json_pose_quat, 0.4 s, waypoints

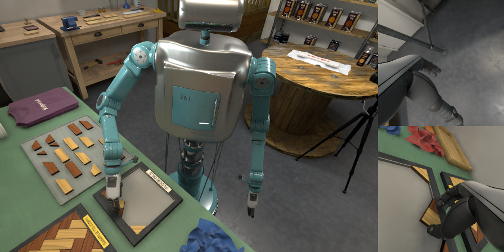R 454 -232 850, 1 0 -100, 97 25 0, 45, tips 15 17 124, 24 77 125, 6 77 126. L 153 391 575, -34 24 -91, -94 -1 35, 96, tips 15 12 123, 21 -106 124, 4 -106 125. Base. Camera 835 100 1680, -74 -12 -66, -22 97 7
{"right": {"position": [0.454, -0.232, 0.850], "rotation": [0.003, 0.612, 0.791, 0.001], "gripper": 0.045, "thumb": [0.015, 0.017, 0.124], "index": [0.024, 0.077, 0.125], "middle": [0.006, 0.077, 0.126]}, "left": {"position": [0.153, 0.391, 0.575], "rotation": [0.039, 0.678, -0.704, -0.208], "gripper": 0.096, "thumb": [0.015, 0.012, 0.123], "index": [0.021, -0.106, 0.124], "middle": [0.004, -0.106, 0.125]}, "base": [0.000, 0.000, 0.000]}

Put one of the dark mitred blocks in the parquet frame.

{"right": {"position": [0.422, -0.365, 0.869], "rotation": [-0.001, 0.706, 0.708, 0.000], "gripper": 0.048, "thumb": [0.015, 0.015, 0.124], "index": [0.024, 0.078, 0.125], "middle": [0.006, 0.079, 0.126]}, "left": {"position": [0.152, 0.391, 0.575]}}
